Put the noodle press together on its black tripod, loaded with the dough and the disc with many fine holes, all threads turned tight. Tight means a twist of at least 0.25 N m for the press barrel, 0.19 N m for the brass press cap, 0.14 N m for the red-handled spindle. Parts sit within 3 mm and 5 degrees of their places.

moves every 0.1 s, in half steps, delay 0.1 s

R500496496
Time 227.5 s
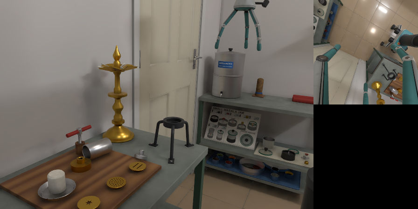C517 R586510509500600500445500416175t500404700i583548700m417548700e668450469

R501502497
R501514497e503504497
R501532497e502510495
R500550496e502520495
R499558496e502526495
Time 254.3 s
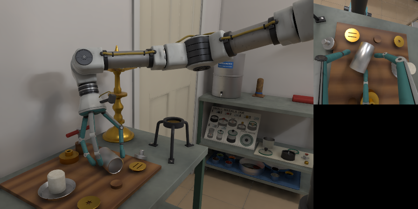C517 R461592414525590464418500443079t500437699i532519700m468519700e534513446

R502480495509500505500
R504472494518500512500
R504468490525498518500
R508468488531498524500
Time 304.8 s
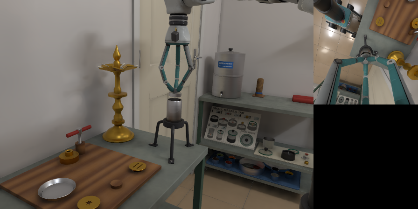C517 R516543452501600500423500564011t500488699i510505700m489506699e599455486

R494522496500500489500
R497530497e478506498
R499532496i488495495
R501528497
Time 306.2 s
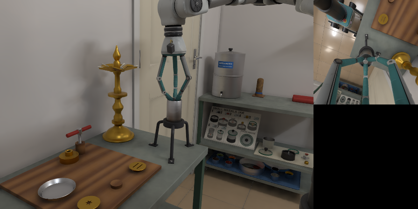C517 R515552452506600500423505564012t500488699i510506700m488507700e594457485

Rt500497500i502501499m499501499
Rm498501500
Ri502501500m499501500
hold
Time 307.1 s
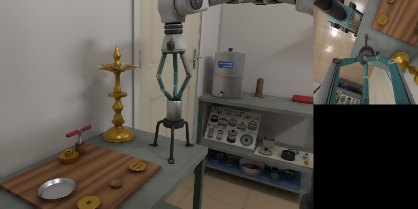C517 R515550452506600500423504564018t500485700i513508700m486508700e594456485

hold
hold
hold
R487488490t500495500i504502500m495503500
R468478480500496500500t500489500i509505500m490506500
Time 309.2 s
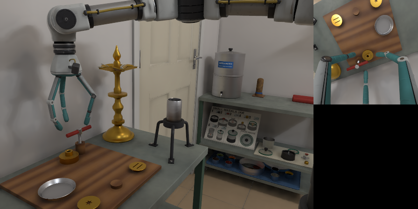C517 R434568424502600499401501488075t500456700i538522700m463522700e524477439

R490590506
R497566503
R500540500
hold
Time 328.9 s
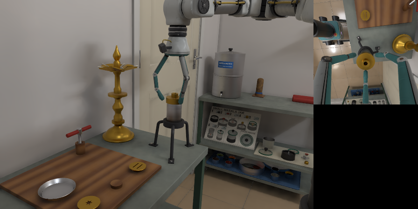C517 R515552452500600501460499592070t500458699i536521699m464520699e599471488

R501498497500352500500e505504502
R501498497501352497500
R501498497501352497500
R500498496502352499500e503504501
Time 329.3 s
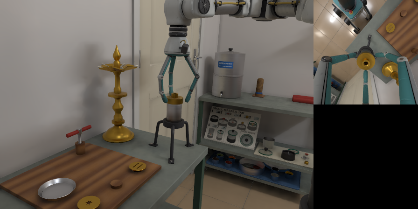C517 R516552452500600500402499522070t500458699i536521699m464520699e599471489

R499498496500352500500
R499496498500350500500
R501496497500350500500e504500500
R501498497502352499500
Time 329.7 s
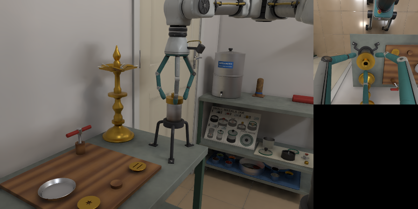C517 R515552452499600500419500442070t500458699i536521699m464520699e599472489

R501498497502362499500
R500498496502380499500
R500498496502410499500
R501498497500448500500
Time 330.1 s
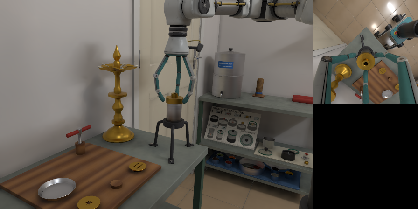C517 R516552452499600500476500403070t500458699i536521699m464520699e599472489

hold
hold
hold
hold
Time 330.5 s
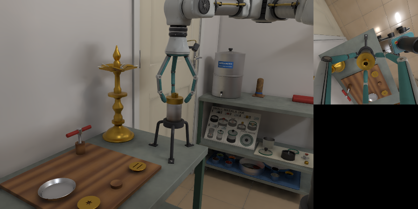C517 R516552452499600500507500400070t500458699i536521699m464520699e599473489

hold
hold
R500498496
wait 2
Rt500505500i496497500m504498500
hold
Rt500505500i496497500m504498500
Rt500505500i496498500m504498500
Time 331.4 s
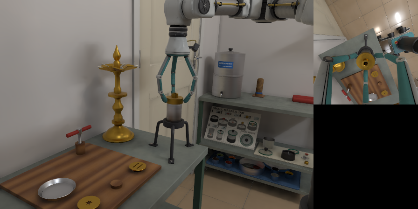C517 R516552452499600500507500400062t500463699i532519699m467519699e599473489

Rt500505500i496498500m504498500
Rt500505500i496498500m504498500
Rt500501500i499499500m501499500
Rt500507499i491495498m509495498
Rt500513497i483490496m517490496
Rt500518496i478487494m522487494
R499498498500514500500
R499498498500538500500
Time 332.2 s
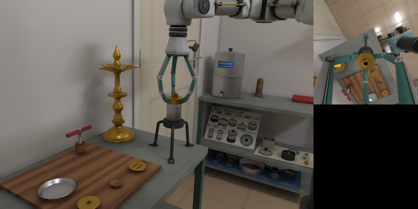C517 R516552452499600500507500400054t500467699i529517699m471517699e599473489

R501498497500572500500i479488494e502494499
R501498497500602500500t500516496
R501498497500622500500
R501498497500632500500
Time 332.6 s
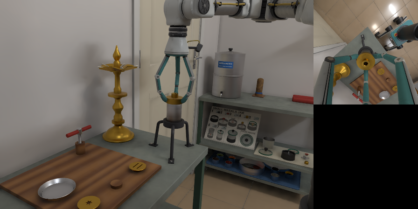C517 R515552452500600500474500403054t500467699i529517699m471517699e599472489

R501498497500638500500e503496501
R501498497500638500500
R500498496500640500500m520486494
R501498497500640500500
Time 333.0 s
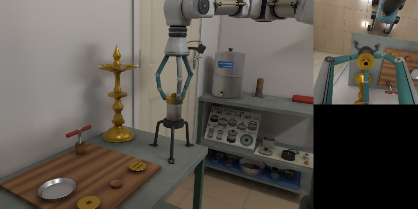C517 R516552452500600500415500448054t500467699i529517699m471518699e599472489

R499498498500640500500e505500502
R499498498501638502500
R501498497501638502500e503496501
R501498497501638502500
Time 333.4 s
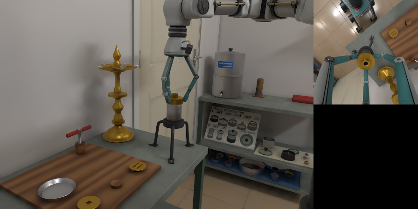C517 R515552452500600500403500524054t500467699i529517699m472517699e599472489

R501498497500640500500e506494498
R501498497500640500500
R501498497500632500500
R501498497501620502500m519485494
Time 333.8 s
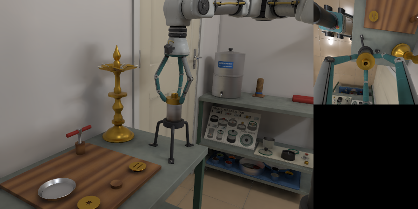C517 R515552452500600501440499580054t500467699i529517699m472517699e599471488

R501498497501602502500e509498501
R501498497501586502500
R499498498500570500500i476492493m516483494
R499498496500558500500
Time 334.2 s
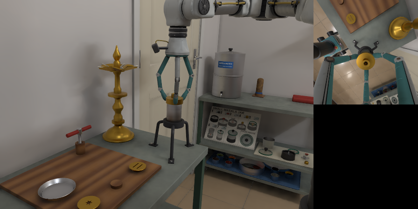C517 R516552452500600501507499600054t500467699i531514699m473518699e599470488

R499498498500542500500
Ri474497494m515480494
Ri474500494m514477494
R501498497500506500500i473502495m513475494
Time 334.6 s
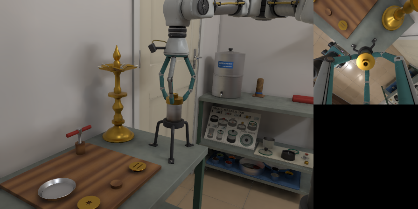C517 R515553452500600500531500595053t500467699i531511699m474521699e599470488

hold
Ri472503495m514476494
Rt500512498i483496497m512483496
Rt500504499i493501499m504495499
Rt500499500i501500500m500501500
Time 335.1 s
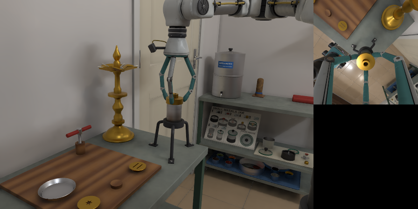C517 R515553452500600500533500595053t500467699i531511699m471518699e599471488

Rt500499500i501501500m499502500
Rt500498500i501502500m499501500
Rt500498500i501502500m498501500
Rt500495500i505505500m495502500
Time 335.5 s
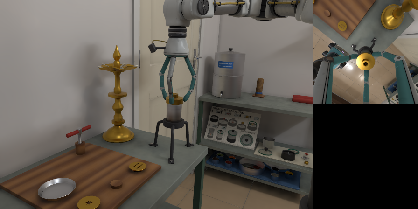C517 R515553452500600500534500594058t500464699i533512699m470520699e599471488

Rt500494500i504506500m494502500
Ri503507500m495501500
Ri500505500
R500494496
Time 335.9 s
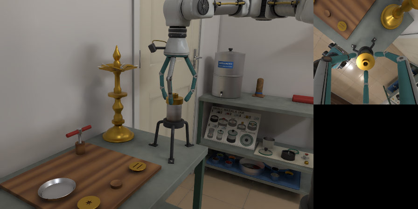C517 R515553452500600500534500594070t500458699i537519699m464522699e599471488

R500482496
R500462494500496500500
R493428488500482500500
R482400477500462500500e485452491
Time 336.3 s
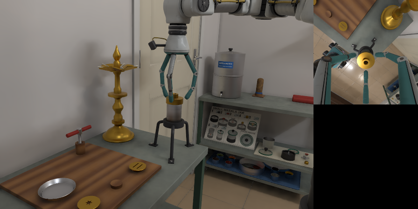C517 R515549452500600500533500594071t500458699i536520699m464521699e599470488

R463388457500436500500m500499500
R440392438502414499500
R415420422502400499500
R392450419502392499500
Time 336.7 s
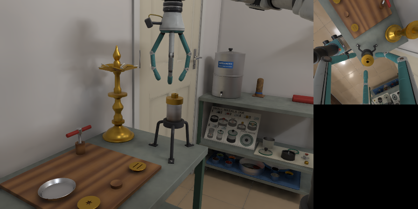C517 R509532445500600501497499600071t500458699i536520699m464521699e593461486

R375486421499390498500e368494456
R366514431500388500500
R364538445500388500500
R363554460500388500500
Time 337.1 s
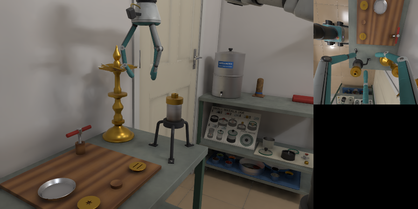C517 R488530433500600501439500579071t500458699i536520699m464521699e570459479

R365566475500388500500
R368574489501388502500e398556440
R373580500499388503500e409560440
R375586512499388503500e415560435
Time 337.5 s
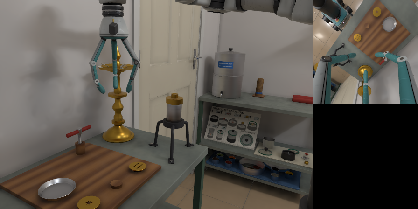C517 R469540429501600500406501535071t500458699i536520699m464521699e551467469

R380592523501390502500e417562428
R385594531501396502500
R401596533501418504500
R419590535501444504500
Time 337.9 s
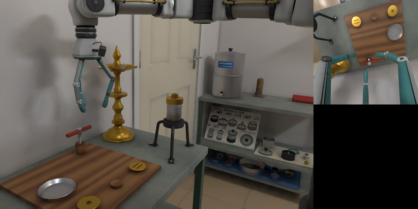C517 R446556433501600500405501467071t500458699i536520699m464521699e536477457

R446574526501470504500
R468554517
R486532508
hold
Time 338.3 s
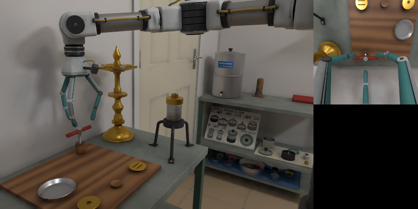C517 R437569437500600500413500451071t500458699i536520699m464521699e529486447

hold
hold
hold
R501508497t500505500i495498500m505497500
R501520497t500510500i491495500m509495500
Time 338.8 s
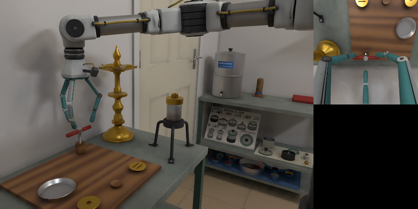C517 R436570438500600500413500451071t500458699i536520699m464521699e528487446

R503540497502498499500t500504500i494497499m505497499
R501552497i499500500m501500500
R501558497t500503500i498499500m502499500
R501552497t500506499i493496499m507496499e494526485
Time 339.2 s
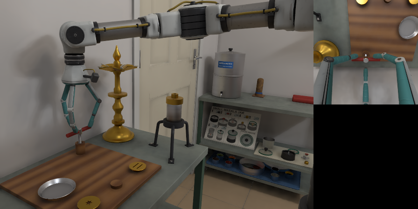C517 R436575438500600500413500450057t500464699i530517699m470517699e528490445

R501540497t500501501i499499501m501499501
R501528497t500500501i500500501m501500500
R501516497t500507500i493496499m508496499
Rt500502500i499500500m499500500
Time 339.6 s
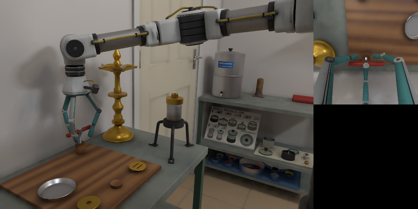C517 R436583438500600501413500450051t500467699i527516699m473516699e527494444

Ri501501500m498501500
Rm495503501
hold
hold
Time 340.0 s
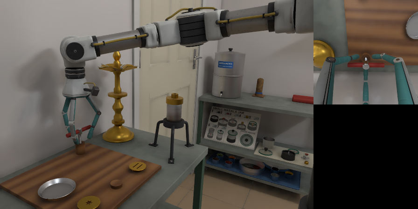C517 R436584438500600501413500450049t500469699i527516699m473516699e527494443

Rt500505500i496498500m504497500
hold
Rt500505500i496498500m504497500
Rt500505500i496497500m504498500
Rt500505500m504498500
